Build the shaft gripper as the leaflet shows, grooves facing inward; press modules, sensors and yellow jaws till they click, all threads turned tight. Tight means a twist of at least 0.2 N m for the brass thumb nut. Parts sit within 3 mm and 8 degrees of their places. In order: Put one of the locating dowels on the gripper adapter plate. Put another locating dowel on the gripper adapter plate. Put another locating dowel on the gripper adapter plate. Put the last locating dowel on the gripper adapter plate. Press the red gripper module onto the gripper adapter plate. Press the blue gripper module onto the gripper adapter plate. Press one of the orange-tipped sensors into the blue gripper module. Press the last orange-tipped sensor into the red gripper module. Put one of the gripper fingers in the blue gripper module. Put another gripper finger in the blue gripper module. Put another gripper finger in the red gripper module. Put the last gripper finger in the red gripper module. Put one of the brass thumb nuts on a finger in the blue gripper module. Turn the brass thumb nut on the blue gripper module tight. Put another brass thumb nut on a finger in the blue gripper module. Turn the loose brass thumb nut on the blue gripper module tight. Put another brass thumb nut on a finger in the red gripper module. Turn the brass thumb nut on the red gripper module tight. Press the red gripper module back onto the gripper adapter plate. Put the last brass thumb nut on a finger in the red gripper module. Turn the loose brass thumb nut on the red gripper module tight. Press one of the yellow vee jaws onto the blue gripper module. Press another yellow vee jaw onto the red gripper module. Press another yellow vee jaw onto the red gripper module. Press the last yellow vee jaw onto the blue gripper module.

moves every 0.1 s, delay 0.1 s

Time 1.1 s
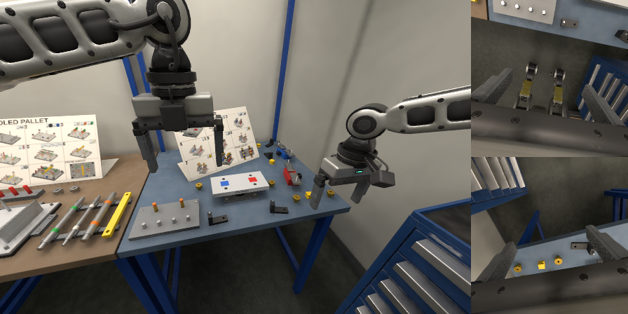C529 R564577327500600500402500482110e607496275 L477541316500600500598500518110e416504282 E490529

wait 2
R502499500
R504498500500501500500
R506497500501502500500
R508496500
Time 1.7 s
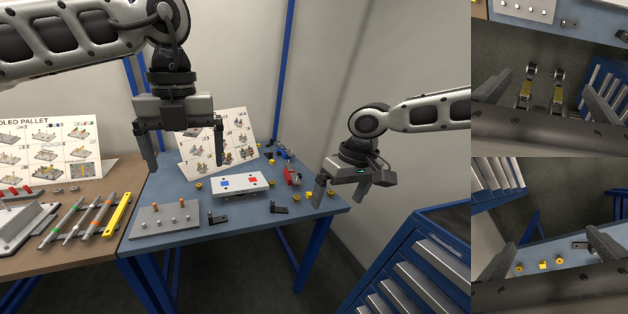C529 R566576327500600501401500484110e608496274 L477541316500600500598500518110e416504282 E490529

R511495499501502501500e506500490
R513495499501503501500e507500488
R514494498501503501500e508502487
R516493498501503501500e509503486
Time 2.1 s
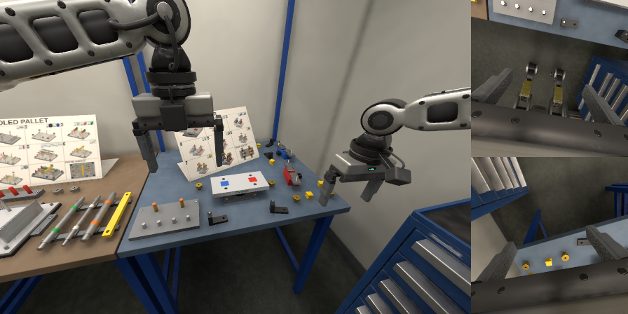C529 R571574327499600502401499487110e611497269 L477541316500600500598500518110e416504282 E490529

R517493497501504502500e510504484
R517494496501504502500e511506483
R516495495501503503500e512508483
R516495494501503503500
